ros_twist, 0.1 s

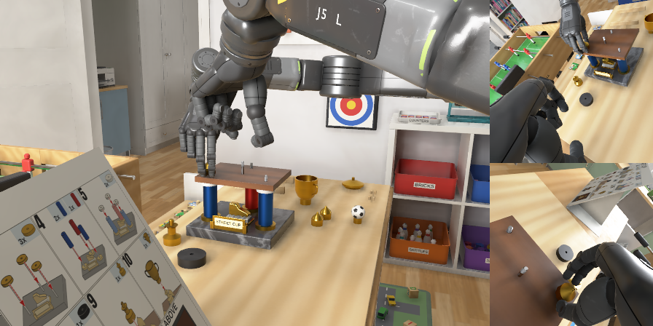R 630 -290 885, 0 0 -100, 10 99 0, 29, tips 15 25 125, 24 69 125, 6 68 125, -10 40 66, -22 39 60. L 570 26 999, -12 -7 -99, -49 87 0, 28, tips 16 -17 107, 16 -76 108, 6 -44 74, -10 -40 66, -21 -39 60. Base. Camera 596 604 1125, -4 -97 -25, -100 5 0

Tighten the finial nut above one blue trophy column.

right_twist: {linear: {x: 0.000, y: 0.000, z: 0.000}, angular: {x: 0.00, y: 0.00, z: 0.00}}
right_gripper: {position: 0.028}
right_thumb: {thumb_x: 0.000, thumb_y: 0.000, thumb_z: 0.000}
right_index: {index_x: 0.000, index_y: 0.000, index_z: 0.000}
right_middle: {middle_x: 0.000, middle_y: 0.000, middle_z: 0.000}
right_ring: {ring_x: 0.000, ring_y: 0.000, ring_z: 0.000}
right_little: {little_x: 0.000, little_y: 0.000, little_z: 0.000}
left_twist: {linear: {x: -0.003, y: -0.002, z: 0.002}, angular: {x: 0.00, y: 0.00, z: 0.00}}
left_gripper: {position: 0.027}
left_thumb: {thumb_x: 0.000, thumb_y: 0.000, thumb_z: 0.000}
left_index: {index_x: 0.000, index_y: 0.000, index_z: 0.000}
left_middle: {middle_x: 0.000, middle_y: 0.000, middle_z: 0.000}
left_ring: {ring_x: 0.000, ring_y: 0.000, ring_z: 0.000}
left_little: {little_x: 0.000, little_y: 0.000, little_z: 0.000}
cmd_vel: {linear: {x: 0.000, y: 0.000}, angular: {z: 0.00}}
